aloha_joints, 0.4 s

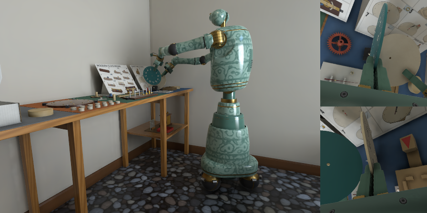R joints 72 30 -67 71 81 -57 -120, 693 -144 954, 56 39 -73, 1 -89 -46, 3. L joints 86 14 -78 67 77 -67 -98, 690 17 1014, 57 -31 -76, 1 -93 38, 3. Torso joints 335. Base. Camera -261 1733 983, 46 -87 -17, -89 -46 -2
[1.492, 0.241, -1.356, 1.169, 1.339, -1.178, -1.713, 0.03, 1.263, 0.521, -1.167, 1.236, 1.405, -0.999, -2.097, 0.03, 0.335, 0.000, 0.000, 0.000]

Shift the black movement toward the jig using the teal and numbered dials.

[1.516, 0.278, -1.341, 1.205, 1.376, -1.212, -1.715, 0.00, 1.220, 0.576, -1.116, 1.214, 1.508, -0.942, -2.238, 0.00, 0.335, 0.000, 0.000, 0.000]
